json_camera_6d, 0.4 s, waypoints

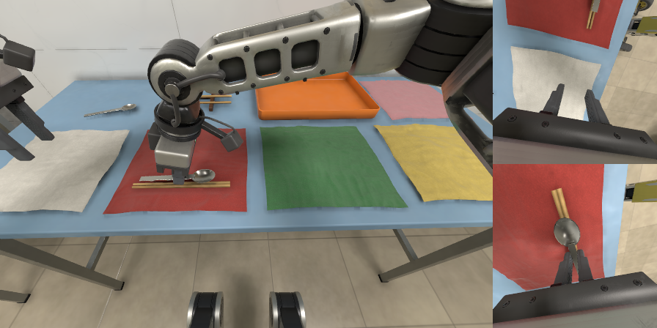R -135 22 384, -26 64 72, 2 75 -66, 11. L -368 -36 327, 0 66 75, 0 75 -66, 40. Base. Head 0 49. Camera 344, 0 -66 -75
{"right": {"position": [-0.135, 0.022, 0.384], "rotation": [0.966, 0.156, 0.207, 0.020, 0.750, -0.661], "gripper": 0.011}, "left": {"position": [-0.368, -0.036, 0.327], "rotation": [1.000, 0.001, -0.001, -0.002, 0.749, -0.662], "gripper": 0.040}, "base": [0.000, 0.000, 0.000], "head": [0.000, 0.849]}

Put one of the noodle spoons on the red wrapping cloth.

{"right": {"position": [-0.135, 0.026, 0.387], "rotation": [0.966, 0.158, 0.207, 0.019, 0.750, -0.661], "gripper": 0.008}, "left": {"position": [-0.368, -0.035, 0.327], "rotation": [1.000, 0.001, -0.001, -0.002, 0.750, -0.662], "gripper": 0.040}, "base": [0.000, 0.000, 0.000], "head": [-0.001, 0.850]}
